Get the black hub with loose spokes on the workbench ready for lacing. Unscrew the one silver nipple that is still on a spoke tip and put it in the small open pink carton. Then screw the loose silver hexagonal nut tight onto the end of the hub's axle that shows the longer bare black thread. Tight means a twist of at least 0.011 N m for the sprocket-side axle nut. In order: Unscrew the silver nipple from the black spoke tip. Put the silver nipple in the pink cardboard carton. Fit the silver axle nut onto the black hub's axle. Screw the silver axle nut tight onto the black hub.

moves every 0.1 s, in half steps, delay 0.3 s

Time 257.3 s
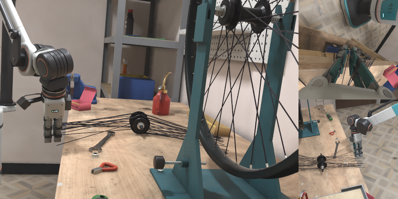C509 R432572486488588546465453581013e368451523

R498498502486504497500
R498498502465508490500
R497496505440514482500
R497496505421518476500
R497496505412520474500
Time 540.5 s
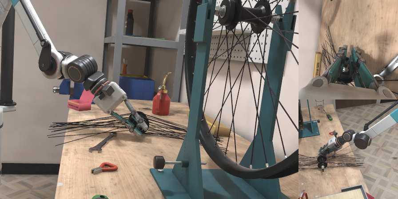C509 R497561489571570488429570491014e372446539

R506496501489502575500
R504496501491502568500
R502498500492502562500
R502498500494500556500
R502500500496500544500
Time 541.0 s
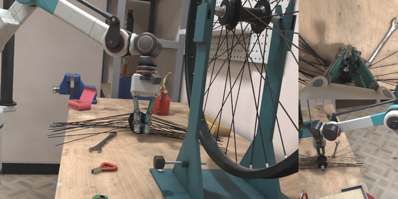C509 R499560489494597478401491488014e394463541

R500500502497502530510
R498498502498502516509
hold
hold
R496500499500500498500
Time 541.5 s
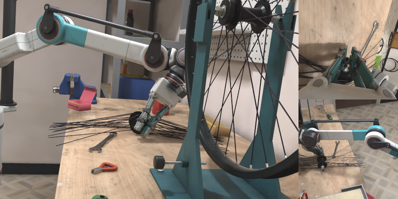C509 R501560489451583473416447490014e415493539

R496498499502500482500
R496496499504500464500
R492492498506500456500
R494494499507498452500
R494496499507498442500
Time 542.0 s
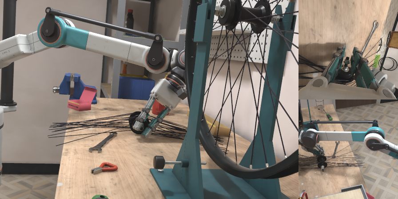C509 R501561489453584473414449490023e413490539

R492496500509500434500
R490494500510500428500
R492498498512500412500
R490500498513500398500
R488498497512500400500
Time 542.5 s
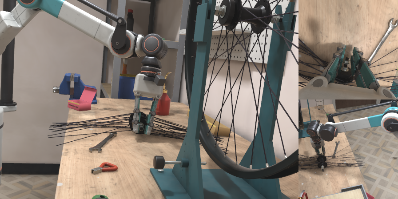C509 R499560489500598479401497488023e391460541

R490498498512500410500
R492500498509500424500
R495500497506500444500
R496500499504500466477
hold
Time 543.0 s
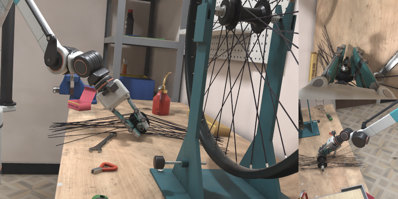C509 R497561489575565488434575492023e372447538

hold
R498498500
R498498500500498508500
R500496500498498526500
R502494500495500548500
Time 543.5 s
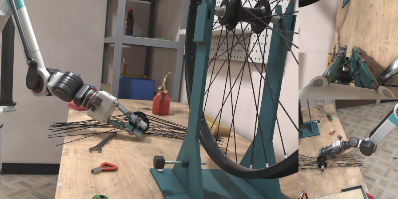C509 R497561488591541489458591495016e377451533

R502492502490500570500
R503492503488500588500
R506494501488502598500
R506494501486502597500
R506494501487502585500
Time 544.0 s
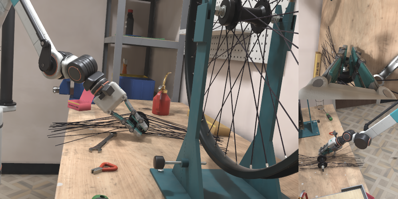C509 R497561488576564489435576492014e372446539

R506496501489502575500
R504496501491502568500
R504498501493502560500
R502500500494500554500
R502500500494500544500
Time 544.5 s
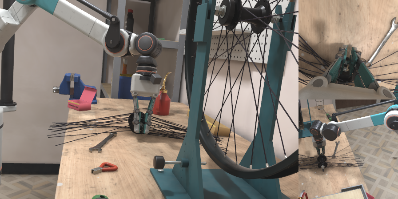C509 R499560489494597478401491488014e394463541

R500500502497500532510
R498500502498500518509
hold
hold
hold
